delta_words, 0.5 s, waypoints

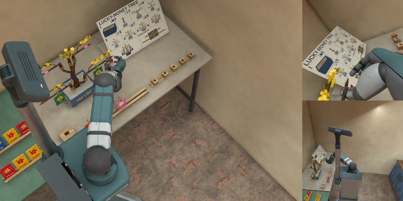R -226 1945 1327, -58 38 72, 81 18 56, 19, tips 15 23 124, 15 71 125, 7 44 70. Base. Camera 2172, 0 88 48, 100 1 0

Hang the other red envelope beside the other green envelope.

R right 3 up 3 near 3 tipaway 0 open 1t500500500i500500500m499500504 B500500500
